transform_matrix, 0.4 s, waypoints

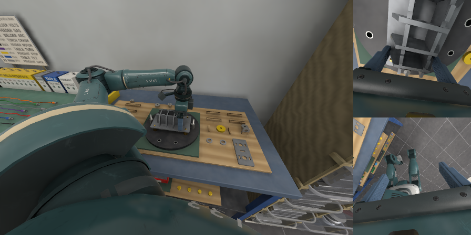R 303 -180 344, 0 0 -100, 0 -100 0, 110. L 374 361 75, 0 0 -100, 77 64 0, 89. Base. Head 49 40. Camera 85 64 439, 50 58 -64, 76 -65 0
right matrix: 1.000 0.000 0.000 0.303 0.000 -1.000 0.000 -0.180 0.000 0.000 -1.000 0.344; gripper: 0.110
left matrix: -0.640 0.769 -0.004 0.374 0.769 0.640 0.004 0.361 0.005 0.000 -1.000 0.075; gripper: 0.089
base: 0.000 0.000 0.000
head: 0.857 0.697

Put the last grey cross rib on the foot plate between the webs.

left matrix: -0.640 0.769 -0.003 0.374 0.769 0.640 0.005 0.361 0.005 0.001 -1.000 0.074; gripper: 0.104
